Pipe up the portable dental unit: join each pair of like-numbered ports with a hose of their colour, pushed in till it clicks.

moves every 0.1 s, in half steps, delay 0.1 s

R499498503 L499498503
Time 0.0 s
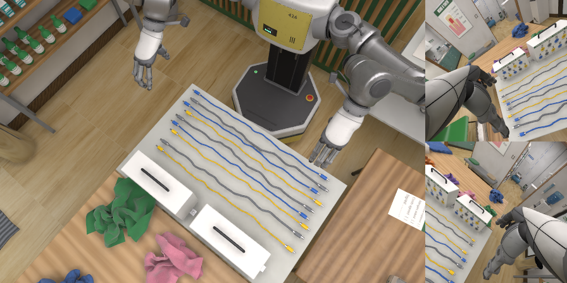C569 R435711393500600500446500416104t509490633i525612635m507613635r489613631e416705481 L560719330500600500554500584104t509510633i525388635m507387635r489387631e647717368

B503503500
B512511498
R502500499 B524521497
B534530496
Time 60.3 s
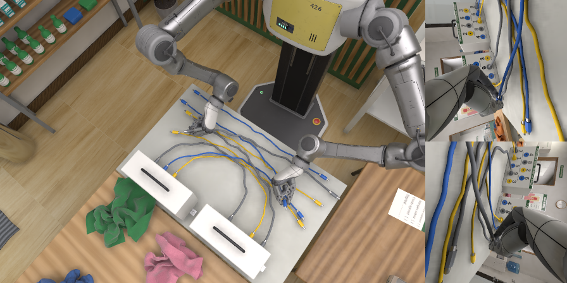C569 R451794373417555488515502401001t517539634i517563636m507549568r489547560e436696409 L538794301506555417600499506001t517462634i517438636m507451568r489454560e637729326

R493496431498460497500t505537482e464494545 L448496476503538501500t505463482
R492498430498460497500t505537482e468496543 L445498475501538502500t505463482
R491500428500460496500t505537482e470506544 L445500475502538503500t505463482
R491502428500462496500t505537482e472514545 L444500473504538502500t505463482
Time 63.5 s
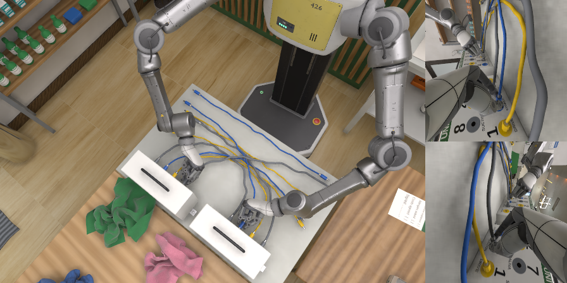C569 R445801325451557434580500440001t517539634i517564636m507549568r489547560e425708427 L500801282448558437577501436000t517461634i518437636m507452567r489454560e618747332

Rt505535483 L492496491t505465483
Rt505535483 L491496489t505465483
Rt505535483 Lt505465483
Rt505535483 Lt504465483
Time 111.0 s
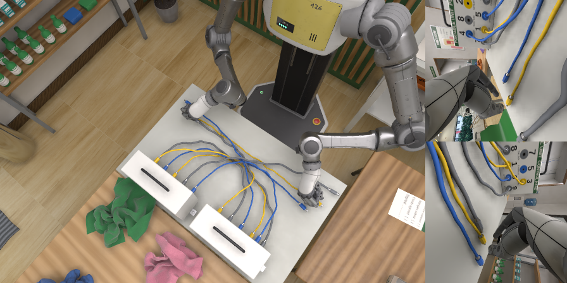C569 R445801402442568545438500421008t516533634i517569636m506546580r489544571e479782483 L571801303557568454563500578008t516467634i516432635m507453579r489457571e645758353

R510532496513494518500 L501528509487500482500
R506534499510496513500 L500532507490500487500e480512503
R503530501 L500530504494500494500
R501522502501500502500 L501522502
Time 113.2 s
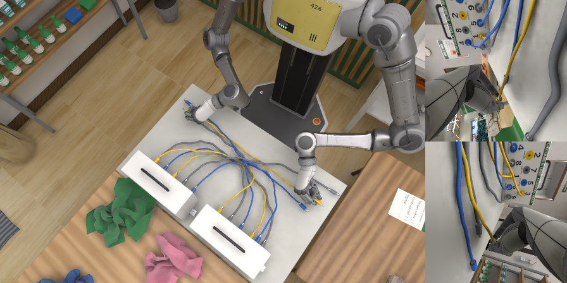C569 R447798398429556542450500414001t516537635i517562637m507547578r489544570e477782481 L568798303559556442570500571001t516463635i517437636m507453579r489456570e642759351

R506442456501464502500t503523491i505475490m500500497r500500497 L456442497499536498500t502477491m500500497r500500497
R507454454501464502500t503527489i503471487m500500497r500500497 L453456496499538498500t503474490i505526489m500500497r500500497
R508464451501464502500t504530487i501468484m500500497r500500497 L449464494499538498500t504471488i504530486m500500497r500500497
R506472449500462500500t505535485i507466483m500500497r500500497 L449470494500538500500t504467486i504533484m500500497r500500497
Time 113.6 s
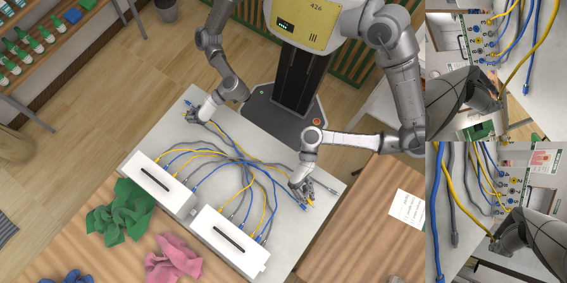C569 R448786387420555523473501404001t516536635i517561637m507547574r489544566e469779479 L558786301542555428587499550000t516462635i518437636m507453574r489456566e645750344

R506478445499462498500t505538482i507463480m500500497r500501497 L446476493501538502500t505464483i507536481m500500497r500499497
R506482445499462498500t506541480i509460478m500500497r500501497 L445482494503538501500t505461481i508538479m500500497r500499497
R507484442499462498500t506541480m500500497 L442484493503538501500t505461481m500500497r500499497
R507488442499462498500t506540480m500501497r500501498e453470484 L442486493501538502500t506461481m500499497r500499498e494462471
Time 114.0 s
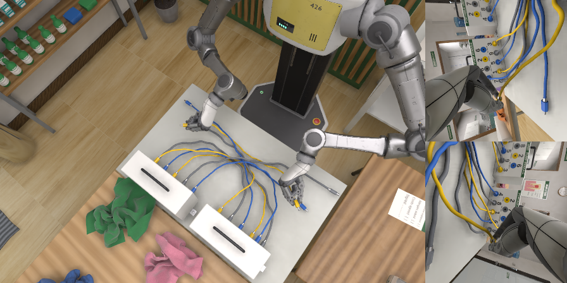C569 R450782374416555500501501400001t516537635i517561637m507547571r489545562e461775476 L545782299521555419597498524000t516462635i517438636m507453571r489455562e645743339

R506490440499464498500t506540480 L444488492501538502500t505461481
R504490441499462498500t506540480r500501499 L443492490503538501500t505461481r500498499
R504492441500462496500t506540480m500501499r499501499 L442492489503538501500t505461481m500499499
R506494440500462496500t506540480i509459477 L440492490503540501500t505461481
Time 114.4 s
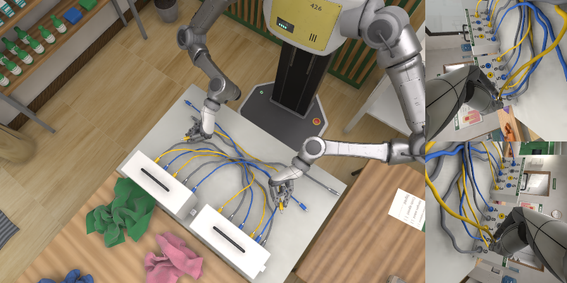C569 R451780360420555478528502404001t516537635i517561637m507548568r489546561e452769472 L532780297499556417600498497001t516462635i517438636m507452568r489454561e643736333

R505496439499462498500t506540480 L440496490503540501500t505461481
R502498438499462498500t506540480 L441498487501538502500t505461481
R501500436498462497500t506540480 L440500485501538502500t505461481
R499502437500462496500t506540480 L440502485503538501500t505461481
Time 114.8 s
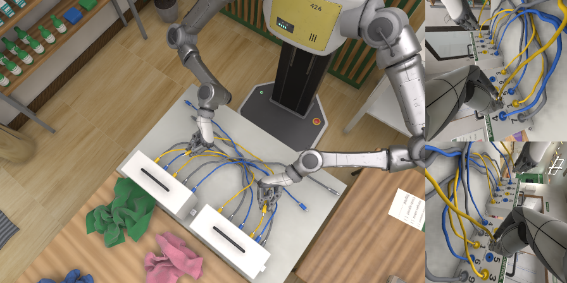C569 R453779347428556459550502413001t516537635i517561637m507549568r488546560e443761468 L520779294478556420596498473001t516462635i517438636m507451568r489453560e639731328

R498508436501462497500t506540480 L437506485503538501500t505461481
R496514437501462497500t506540480 L437512482503538501500t505461481
R493522443499466498500t506540480 L445520482503534501500t505461481
R491524451499474498500t506540480 L454524481503528501500t505461481
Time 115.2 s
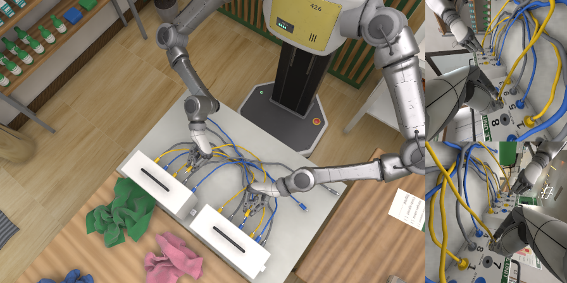C569 R453781331444557440574501432001t516537635i517561637m507549568r488546560e435752460 L504781290455557431583499445001t517462635i517438636m507451568r489453560e630726323

R490516469499484498500t506540480 L471516487t505461481
R493504485t506540480 L486504492500506500500t505461481
R496498498t506537483i508462480 L496498498t505464483i507536481
Rt504530488i506469486m500500499r500501499 L500496500500500500500t504472488i506529487m500500499r499500499
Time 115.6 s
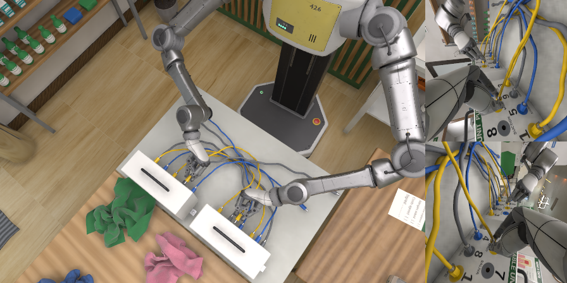C569 R452784324451557434580500440001t516537635i517561637m507549568r488546560e432747455 L498785288448557437577499436001t517461635i517438636m507451568r489453560e623726321

Rt503521492i504478491 Lt503480493i504521492
Rt503521493i504478492 Lt503480493i504520492
Rt503521493 Lt502480493
Rt503521493i503477491 Lt503480493
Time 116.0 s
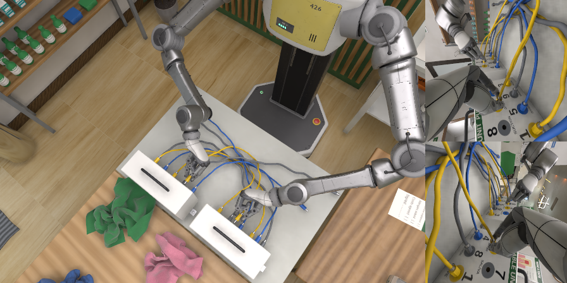C569 R452785324451557434580500440002t516537635i519562637m507549567r488547559e432747454 L498784288448558437577500436002t516462635i520437637m507451567r488453559e622725321

hold
hold
R499498498 L497502499
R497498495 L493504497
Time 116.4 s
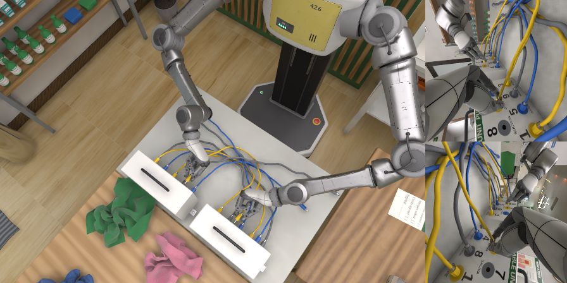C569 R452785324451557434580500440002t516537635i520561637m507549567r488547559e432747454 L498784288448558437577500437002t516462635i520437637m507451567r488453559e622725321

R498498492 L493502497
R498498492 L493500497
R498498492 L493498497
R496498493t505522493m500500501r500500501 L493496497
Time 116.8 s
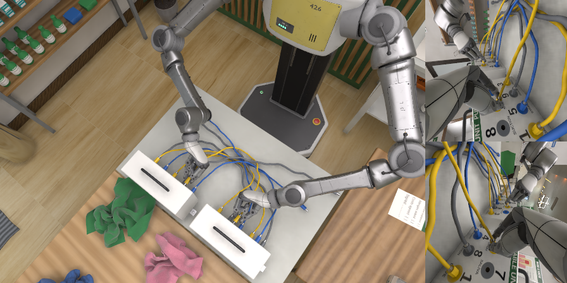C569 R451785322451557435580500440002t516537635i520561637m507549567r488547559e432746453 L496785286448558437577500436002t516462635i520437637m507451567r488453559e621726320

R495498496t506522493 L494494494t505478492i502523491m500500501r501500501
R494498494t506526491i502474489 L493496493t505475490i502527488
Rt507529488i503470486 L493498493t506471488i501531485
Rt507533486i504467484 L497498495t507468486i496534482
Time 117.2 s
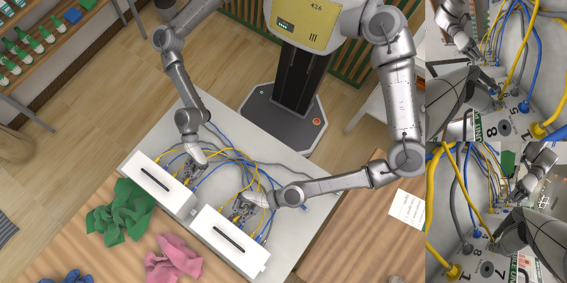C569 R450784321451557435580500440002t516537635i518561637m507549568r488547560e432746452 L495785286448558437577500436000t517461634i525438637m507451568r489453560e619726320

Rt508536484i507464482 Lt508465483i503537480
Rt508539481i508461479 Lt508461481i507538479
Rt509541480i509460478
Ri509460478 L496498490
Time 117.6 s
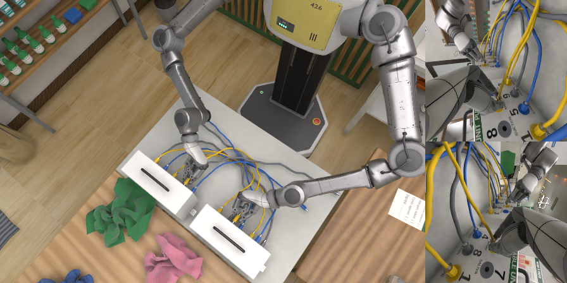C569 R451784321451557434580500440001t516537635i517561637m507549568r488547560e432746452 L496785286448558437577500436001t517461635i517437636m507451568r489453560e619725320

L502500496
L507502503
R495498496 L510502508
L512498512t508467485i506532484
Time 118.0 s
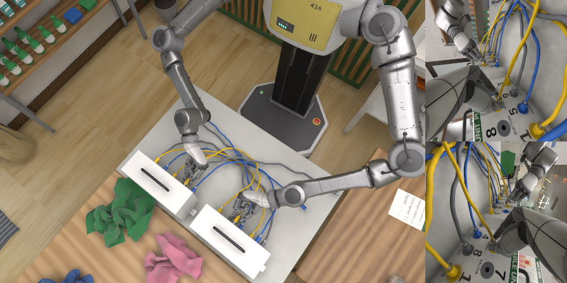C569 R451785321451557435580500440001t516537635i517561637m507549568r488547560e432746452 L496785287448558437577500436001t516462635i517438636m507451568r489453560e620726320

Lt507474490i504525490m500500499r499500499
L503498505t507480493i503519493
Lt507480493
Lt507480493i502521492
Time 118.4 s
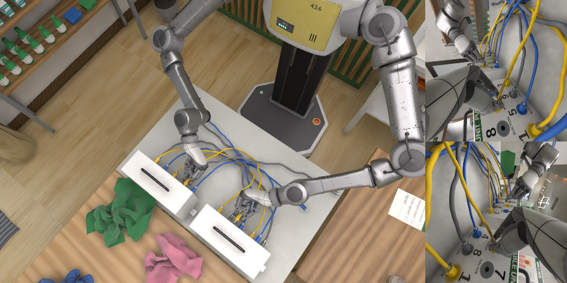C569 R450785321451557435580500440001t516537635i517561637m507549568r488547560e432745451 L498785288448558437577500437002t516462635i518437637m507451567r488453559e622726321

L501498502t507480493i503521492m500500501
Lt507480493r501500501
Lt507480493
L500492500t507480493
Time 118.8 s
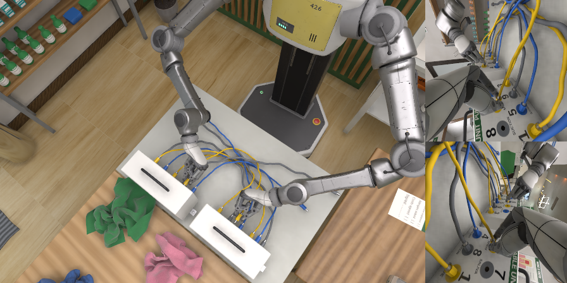C569 R450785321451557435580500440001t516537635i517561637m507549568r488547560e432745451 L498785288448558437577500437002t516462635i517437636m507451567r489453560e622726321

L502486499t507480493
L499488498t507480493
L496494498t507480493
L493498497t507480493
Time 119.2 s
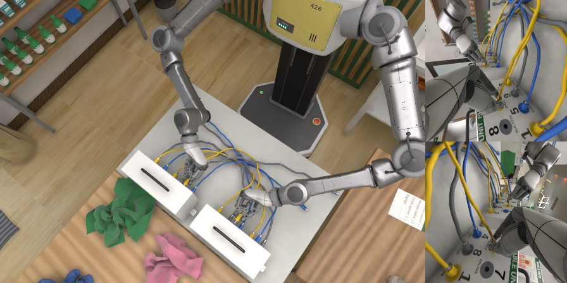C569 R450784321451557435580500440001t516537635i517561637m507549568r488547560e432745451 L498783287448557437577500436002t516462635i517437636m507451568r489453560e622725320

L493498497t507480493
L492498495t507480493
L492498495t507480493
L494498494t507480493
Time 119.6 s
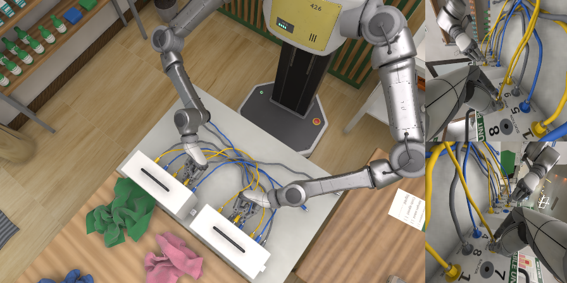C569 R450784321451557435580500440001t516537635i517561637m507549568r488547560e432745451 L496784286448558437577500436001t516462635i517437636m507451568r489453560e621724320

L493496493t507477491i504524490
L493498493t507473489i505528487
Lt508470487i504532484
L496500498t508468485i498537479
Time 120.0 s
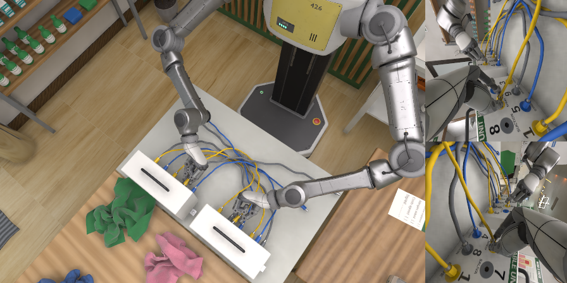C569 R450784321451557434580500440001t516537635i517561637m507549568r488547560e432745451 L496783286448558437577500437000t517460634i525437637m507451568r489453560e620724320

Lt509465483i504540478
Lt509462481
L495496489t510462481i508539479
L496496486t509462481
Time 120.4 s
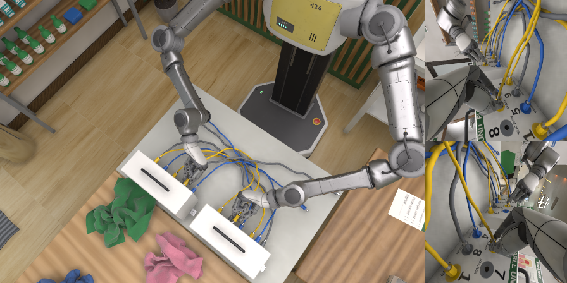C569 R450784321451557434580500440001t516537635i517561637m507549568r488547560e432745451 L496784286448558437577500436000t517461634i517437636m507451568r489453560e620724319

Lt509463481
Lt509463481
Lt505462481i508540478
Lt505463481
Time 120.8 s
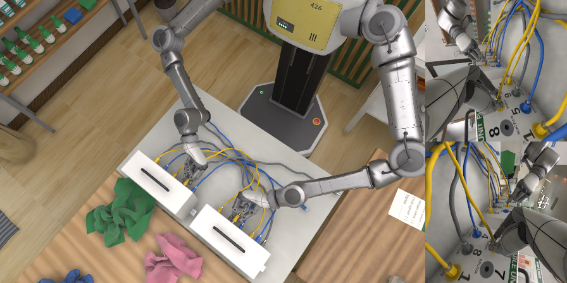C569 R450784321451557434580500440001t516537635i517561637m507549568r488547560e432745451 L496783286448558438577500436000t517460634i517436636m507451568r489453560e619724319

Lt505463481
L501496495t505462481
L507498503t505463481
L511500510t505462481
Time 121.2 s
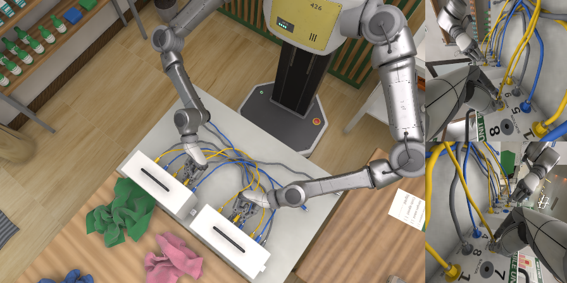C569 R450784321451557434580500440001t516537635i517561637m507549568r488547560e432745451 L496783286448558437577500436000t517460634i517437636m507451568r489453560e620724319

L512500512t505463482i508538480
R498498501500500500500 L510498508t504471488i506531486m500500499r499500499
Lt502479492i504523491
R497498499 L502498503t502481493i504521492
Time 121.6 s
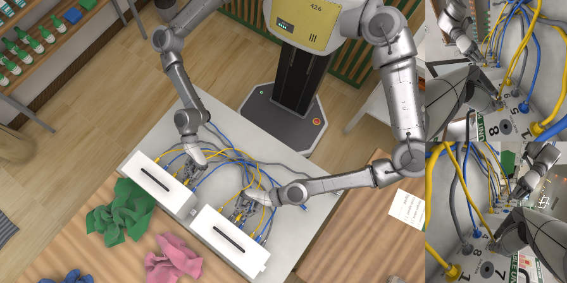C569 R450785321451557435580500440001t516537635i517561637m507549568r488547560e432745451 L498784287448558437577500437001t517461635i517437636m507451567r489453560e622725320

Lt502480493
Lt502480493
Lt502480493m500500501
Lt503480493r500500501
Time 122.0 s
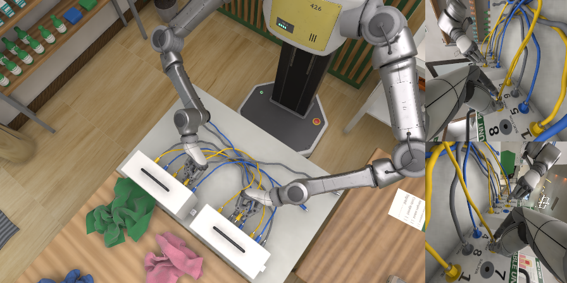C569 R450785321451558435580500440001t516537635i517561637m507549568r488547560e432745451 L498783288448558437577500437002t517461635i519437637m507451567r488453559e623725320

L498502501
L496508500
L495506499
L493502497
L493498497
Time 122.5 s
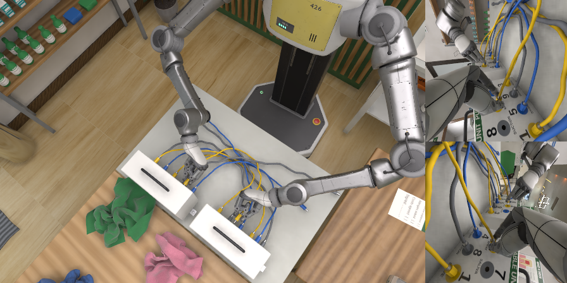C569 R450785321451558435580500440001t516537635i517561637m507549568r488547560e432745451 L497785287448558437577500436002t517461635i519437637m507451568r488453560e622726321

L493498497
L493498497
L493498497
L494496494
